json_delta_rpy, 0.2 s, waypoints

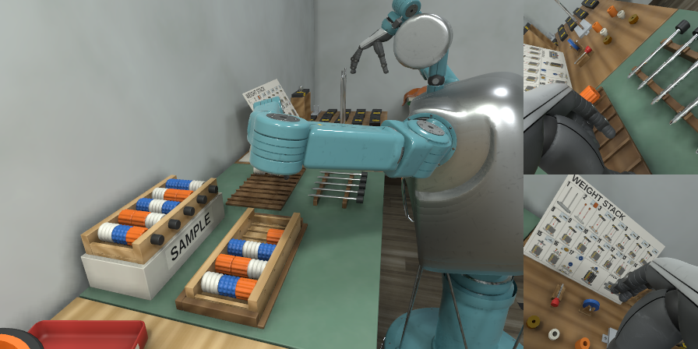R 440 -282 316, 0 0 -100, 100 0 0, 96, tips 15 -12 123, 21 106 124, 4 106 125. L 497 167 81, -1 1 -100, -30 95 1, 29, tips 15 -17 124, 15 -77 125, 6 -44 74. Base. Camera -10 939 447, 58 -73 -37, -80 -60 -7

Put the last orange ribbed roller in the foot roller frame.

{"right": {"position": {"x": 0.1, "y": 0.0, "z": 0.1}, "rotation": {"roll": 0.1, "pitch": 0.0, "yaw": 0.0}}, "left": {"position": {"x": 25.0, "y": -48.8, "z": 0.0}, "rotation": {"roll": -0.3, "pitch": -0.4, "yaw": 0.1}, "thumb": {"thumb_x": 0.2, "thumb_y": -0.3, "thumb_z": 0.1}, "index": {"index_x": 0.0, "index_y": 0.6, "index_z": 0.0}, "middle": {"middle_x": 0.0, "middle_y": 0.4, "middle_z": -0.4}}}
